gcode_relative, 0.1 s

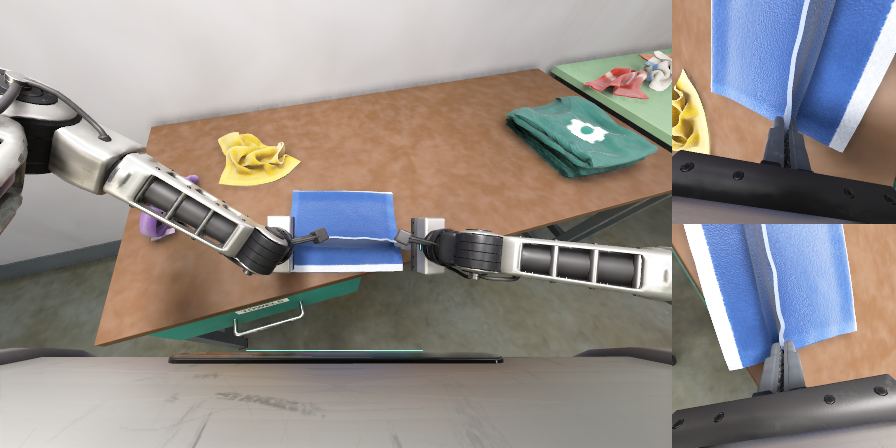R 364 -158 848, 50 30 -81, 85 0 53, 3. L 368 111 848, 53 0 -85, -85 1 -53, 3. Base. Head 0 58. Camera 109 0 1338, 53 0 -85, 0 -100 0

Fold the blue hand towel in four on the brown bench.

T1 G91 G1 X-7.9 Y1.0 Z-1.1 A0.0 B0.4 C0.0 S0.6
T2 G91 G1 X-6.9 Y0.1 Z-0.2 A0.0 B0.4 C0.0 S0.0
